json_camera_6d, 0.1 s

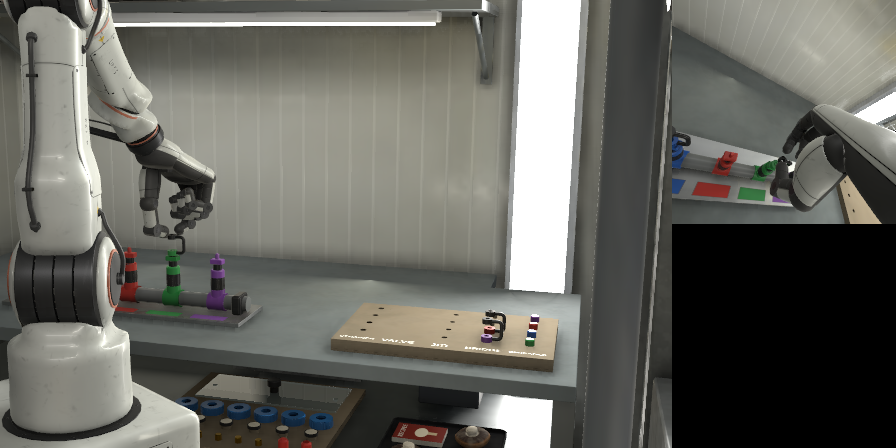R -296 25 1606, 0 98 18, 56 -15 82, 8, tips 25 46 154, 25 87 156, 9 63 98, -14 58 88, -31 56 79. Base. Camera 472, 1 -98 -19
{"arm": {"position": [-0.296, 0.025, 1.606], "rotation": [-0.830, -0.105, 0.548, 0.558, -0.150, 0.816], "gripper": 0.008, "thumb": [0.025, 0.046, 0.154], "index": [0.025, 0.087, 0.156], "middle": [0.009, 0.063, 0.098], "ring": [-0.014, 0.058, 0.088], "little": [-0.031, 0.056, 0.079]}, "base": [0.000, 0.000, 0.000]}

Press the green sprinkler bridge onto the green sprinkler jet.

{"arm": {"position": [-0.297, 0.021, 1.605], "rotation": [-0.830, -0.105, 0.548, 0.558, -0.151, 0.816], "gripper": 0.008, "thumb": [0.025, 0.046, 0.154], "index": [0.025, 0.088, 0.157], "middle": [0.009, 0.063, 0.101], "ring": [-0.014, 0.057, 0.092], "little": [-0.030, 0.056, 0.081]}, "base": [0.000, 0.000, 0.000]}
